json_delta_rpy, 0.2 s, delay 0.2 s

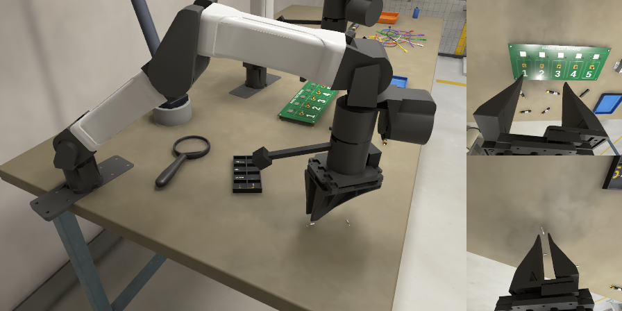R 474 -131 29, 0 0 -100, -79 62 0, 15. L 265 241 107, -3 4 -100, -1 100 4, 75. Camera 633 -535 436, -51 64 -57, 79 62 -2

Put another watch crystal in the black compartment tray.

{"right": {"position": {"x": -0.4, "y": -0.2, "z": -3.7}}}
